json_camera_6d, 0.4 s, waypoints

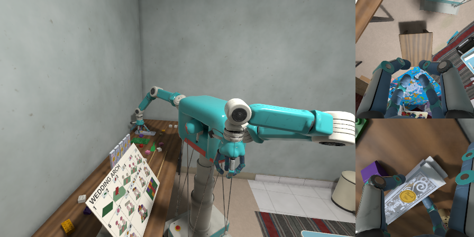R -378 127 1653, -4 94 33, 11 -32 94, 43, tips 0 -29 123, 93 0 111, 0 28 123, -92 0 112. L 170 180 560, -3 94 33, 13 -32 94, 23, tips 0 18 123, 18 0 123, 0 -18 123, -18 0 123. Base. Camera 710, 3 -94 -33
{"right": {"position": [-0.378, 0.127, 1.653], "rotation": [-0.993, -0.076, 0.095, 0.115, -0.325, 0.939], "gripper": 0.043, "thumb": [0.000, -0.029, 0.123], "index": [0.093, 0.000, 0.111], "middle": [0.000, 0.028, 0.123], "ring": [-0.092, 0.000, 0.112]}, "left": {"position": [0.170, 0.180, 0.560], "rotation": [-0.991, -0.070, 0.114, 0.130, -0.325, 0.937], "gripper": 0.023, "thumb": [0.000, 0.018, 0.123], "index": [0.018, 0.000, 0.123], "middle": [0.000, -0.018, 0.123], "ring": [-0.018, 0.000, 0.123]}, "base": [0.000, 0.000, 0.000]}

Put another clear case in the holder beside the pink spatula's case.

{"right": {"position": [-0.370, 0.128, 1.652], "rotation": [-0.993, -0.076, 0.095, 0.115, -0.325, 0.939], "gripper": 0.027, "thumb": [0.000, -0.027, 0.123], "index": [0.094, 0.000, 0.111], "middle": [0.000, 0.024, 0.123], "ring": [-0.094, 0.000, 0.111]}, "left": {"position": [0.170, 0.180, 0.560], "rotation": [-0.991, -0.070, 0.114, 0.130, -0.325, 0.937], "gripper": 0.023, "thumb": [0.000, 0.019, 0.123], "index": [0.018, 0.000, 0.124], "middle": [0.000, -0.018, 0.123], "ring": [-0.018, 0.000, 0.123]}, "base": [0.000, 0.000, 0.000]}
